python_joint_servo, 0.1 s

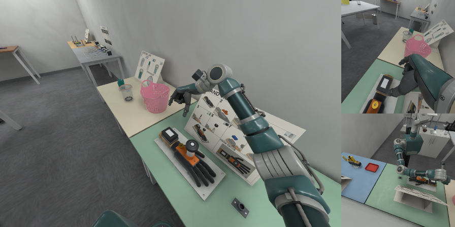R joints 74 -1 -51 72 86 -83 4, 496 227 1018, -41 16 -90, 34 94 1, 60, tips 15 -4 124, 15 97 126, 6 44 74, -10 40 66, -22 39 59. Torso joints 619. Base. Camera 127 42 1348, 65 38 -66, 51 -86 0
arm.servo_j([1.290, -0.024, -0.890, 1.264, 1.498, -1.456, 0.071])
arm.gripper.move(0.060)
arm.move_thumb(0.015, -0.004, 0.124)
arm.move_index(0.015, 0.097, 0.126)
arm.move_middle(0.006, 0.044, 0.074)
arm.move_ring(-0.010, 0.040, 0.066)
arm.move_little(-0.022, 0.039, 0.059)
torso.move(0.619)
base.move(0.000, 0.000, 0.000)

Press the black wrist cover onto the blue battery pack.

finish()
